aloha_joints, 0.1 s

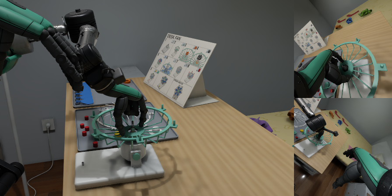R joints 106 79 -51 126 -80 89 -154, 420 -239 321, 0 0 -100, 91 42 0, 96, tips 15 -12 123, 21 106 124, 4 106 125, -13 107 122, -28 104 102. L joints 115 19 -100 101 66 -101 125, 538 27 123, 6 -2 -100, -72 -69 -3, 32, tips 15 -15 124, 15 -79 125, 6 -45 63, -10 -42 56, -22 -42 51. Torso joints 161. Base. Camera 600 -621 442, -3 94 -34, 100 3 -1
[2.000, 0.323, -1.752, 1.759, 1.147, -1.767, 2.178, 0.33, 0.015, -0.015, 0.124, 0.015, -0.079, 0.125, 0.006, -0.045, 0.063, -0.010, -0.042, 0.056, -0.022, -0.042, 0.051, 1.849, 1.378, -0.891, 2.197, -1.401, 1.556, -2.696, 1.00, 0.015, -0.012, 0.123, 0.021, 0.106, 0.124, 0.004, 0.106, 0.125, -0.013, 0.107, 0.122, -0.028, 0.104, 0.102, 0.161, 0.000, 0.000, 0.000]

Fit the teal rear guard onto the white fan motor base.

[1.993, 0.327, -1.755, 1.757, 1.146, -1.762, 2.173, 0.18, 0.016, -0.026, 0.123, 0.016, -0.070, 0.124, 0.006, -0.044, 0.063, -0.011, -0.042, 0.057, -0.021, -0.042, 0.051, 1.849, 1.379, -0.891, 2.198, -1.401, 1.556, -2.696, 1.00, 0.015, -0.012, 0.123, 0.021, 0.106, 0.124, 0.004, 0.106, 0.125, -0.013, 0.107, 0.122, -0.028, 0.104, 0.102, 0.161, 0.000, 0.000, 0.000]
